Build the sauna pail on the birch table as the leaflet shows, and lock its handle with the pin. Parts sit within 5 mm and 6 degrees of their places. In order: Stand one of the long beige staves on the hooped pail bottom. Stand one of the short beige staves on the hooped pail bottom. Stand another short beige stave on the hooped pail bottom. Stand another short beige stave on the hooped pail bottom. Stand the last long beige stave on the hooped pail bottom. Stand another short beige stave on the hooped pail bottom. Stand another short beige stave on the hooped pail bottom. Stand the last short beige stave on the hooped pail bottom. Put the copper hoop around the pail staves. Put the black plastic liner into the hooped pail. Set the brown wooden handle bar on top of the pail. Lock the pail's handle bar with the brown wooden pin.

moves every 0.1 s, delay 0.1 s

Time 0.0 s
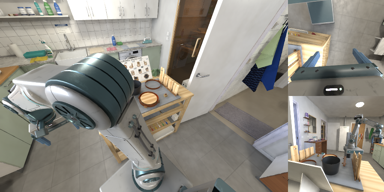C541 R399614309499600500425500434110e478524281 E458541

hold
B500500498
B500500493
B499500484
B499500475
R501500501 B499500467
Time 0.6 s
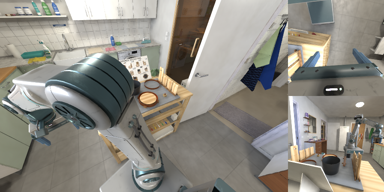C541 R399614309499600500425500434110e478524282 E458541

B499500461
R500500501 B498500454
B498500448
B498500442
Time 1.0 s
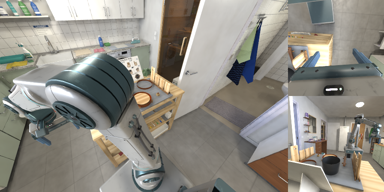C541 R399614309499600500425500434110e478524282 E458541

R500500501 B498500437
B497500431
B497500427
B497500422
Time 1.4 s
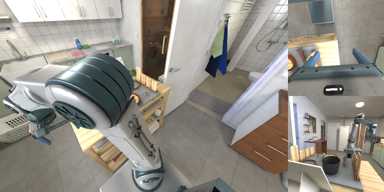C541 R399614309499600500425500434110e478524282 E458541

B497500419
B497500416
B497500415
B497500413
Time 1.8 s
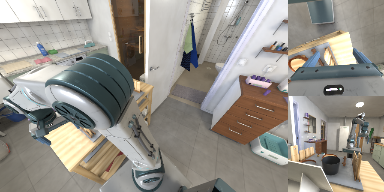C541 R399614309499600500425500434110e478524282 E458541

B497500413
B497500413
B497500414
B497500416
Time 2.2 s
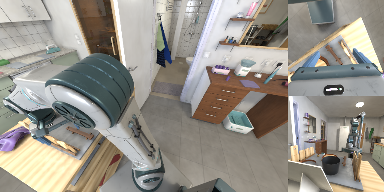C541 R399614309499600500425500434110e479524282 E458541

B497500419
B497500422
B497500426
B497500430
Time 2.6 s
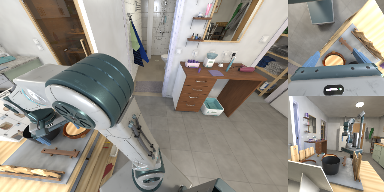C541 R399614309499600500425499434110e478524281 E458541

B498500435
B498500441
B498500448
B498500455
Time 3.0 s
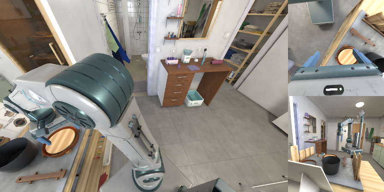C541 R399614309499600500425499434110e478524282 E458541

B498500462
B499500469
R500500499 B499500476
B499500484
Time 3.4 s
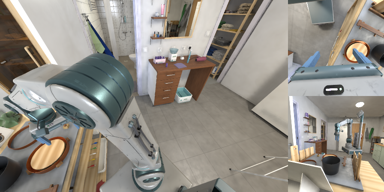C541 R399614309499600500425499434110e478524282 E458541

R500500499 B500500492
B505500497
B516500496
B531500492
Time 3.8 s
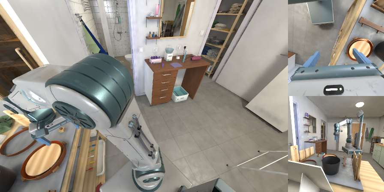C541 R399614309499600500425500434110e477524283 E458541

B545500488
B555500485
B559499483
B558499482
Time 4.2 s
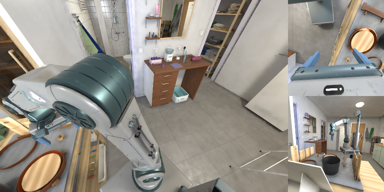C541 R399614309499600500425500434110e476524284 E458541

B551499485
B541500490
B527500494
B512500498
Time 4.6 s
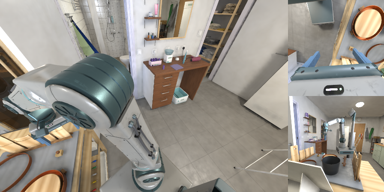C542 R400614309499600500425499434110e478524281 E458541

B503500503
B501500512
B503500523
R499500500 B506500533
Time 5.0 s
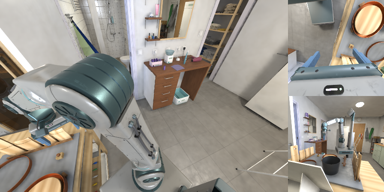C541 R399614309499600500425499434110e478524281 E458541

B508500542
R500500499 B509501549
B510501556
B512501563
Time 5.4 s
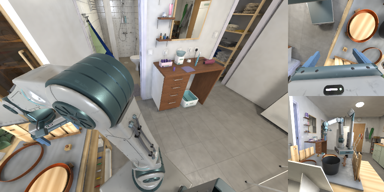C541 R399614309499600500425499434110e477524281 E458541

B513501569
B514501574
R500500499 B514501578
B515501581
